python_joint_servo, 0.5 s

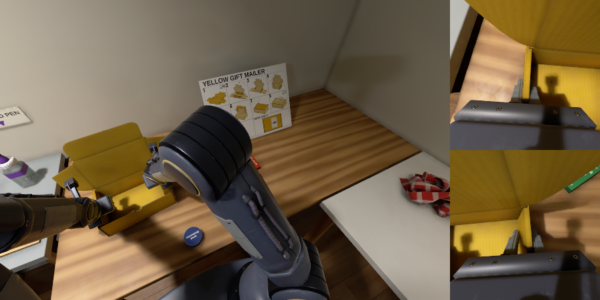R joints -56 48 -35 106 -15 14 38, 517 1 33, 51 6 -86, 10 -99 -1, 25. L joints -41 33 -45 123 -17 3 24, 482 211 24, 51 5 -86, 10 -99 0, 9. Torso joints 420. Base. Camera 44 -33 634, 62 -29 -73, -43 -90 0
right.servo_j([-0.973, 0.840, -0.614, 1.843, -0.264, 0.239, 0.661])
right.gripper.move(0.025)
left.servo_j([-0.710, 0.570, -0.794, 2.146, -0.304, 0.044, 0.418])
left.gripper.move(0.009)
torso.move(0.420)
base.move(0.000, 0.000, 0.000)

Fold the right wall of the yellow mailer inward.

right.servo_j([-0.974, 0.858, -0.630, 1.846, -0.268, 0.232, 0.667])
right.gripper.move(0.006)
left.servo_j([-0.695, 0.571, -0.788, 2.153, -0.309, 0.024, 0.412])
left.gripper.move(0.000)
